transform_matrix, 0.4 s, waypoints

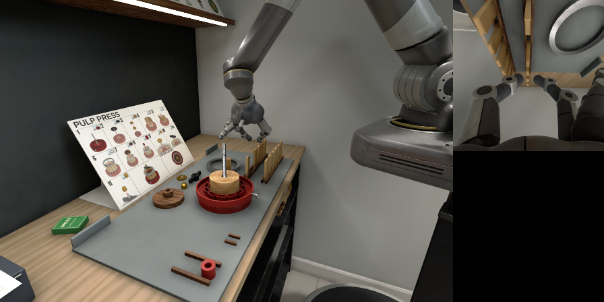R 527 117 146, 20 -49 -85, 93 38 0, 20, tips 0 -22 175, 30 125 157, 0 21 178, -30 124 157. Base. Camera -89 778 429, 71 -61 -35, -65 -76 -2
matrix: -0.321 0.925 0.203 0.527 0.786 0.380 -0.487 0.117 -0.528 0.003 -0.849 0.146; gripper: 0.020; thumb: 0.000 -0.022 0.175; index: 0.030 0.125 0.157; middle: 0.000 0.021 0.178; ring: -0.030 0.124 0.157
base: 0.000 0.000 0.000

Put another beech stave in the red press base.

matrix: -0.352 0.909 0.223 0.527 0.772 0.417 -0.480 0.111 -0.530 0.003 -0.848 0.112; thumb: 0.000 -0.022 0.176; index: 0.030 0.124 0.158; ring: -0.030 0.124 0.158
